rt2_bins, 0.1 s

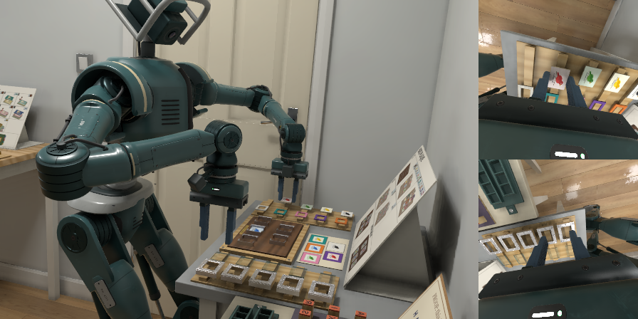R 354 -296 910, 0 -1 -100, -100 -1 0, 43. L 395 262 842, -1 1 -100, 100 -1 -1, 33. Base. Camera 648 -1158 1282, -28 93 -22, 95 30 6

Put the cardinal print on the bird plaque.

0 128 128 128 128 128 128 155 130 115 131 128 128 128 192 128 128 128
